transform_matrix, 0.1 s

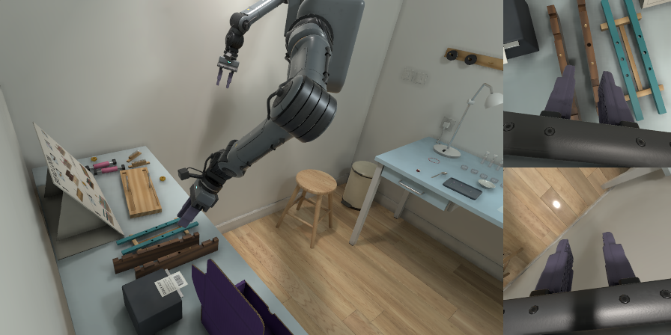R 406 -327 316, 15 24 -96, 94 27 21, 38. L 308 460 144, 47 30 -83, 39 -91 -11, 30. Base. Camera 49 1126 765, 10 -85 -52, -98 -18 10
right matrix: -0.307 0.940 0.149 0.406 0.934 0.267 0.237 -0.327 0.183 0.212 -0.960 0.316; gripper: 0.038
left matrix: 0.789 0.390 0.475 0.308 0.273 -0.915 0.298 0.460 0.550 -0.105 -0.828 0.144; gripper: 0.030
base: 0.000 0.000 0.000

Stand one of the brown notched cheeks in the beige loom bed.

right matrix: -0.170 0.965 0.202 0.404 0.957 0.112 0.268 -0.334 0.236 0.239 -0.942 0.300
left matrix: 0.698 0.520 0.492 0.296 0.377 -0.851 0.365 0.466 0.609 -0.069 -0.790 0.124
